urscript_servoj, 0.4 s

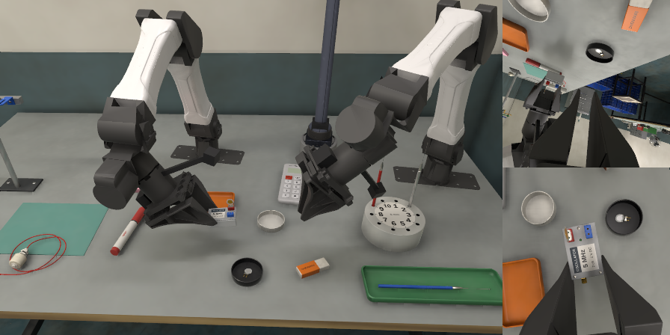R joints -2 22 97 66 57 77, 396 -184 89, -7 54 -84, 99 16 2, 34. L joints 34 14 97 28 61 -20, 399 -8 125, 20 -71 -67, 92 38 -12, 15. Camera 939 4 589, -81 -17 -57, -19 98 -1
servoj([-0.0367, 0.3851, 1.7002, 1.1590, 1.0018, 1.3362]) # right
rq_move(139) # right
servoj([0.5863, 0.2528, 1.6907, 0.4967, 1.0667, -0.3515]) # left
rq_move(203) # left

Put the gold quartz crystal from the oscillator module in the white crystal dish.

rq_move(173) # right
servoj([0.7101, 0.2800, 1.7659, 0.1410, 0.9765, -0.3932]) # left
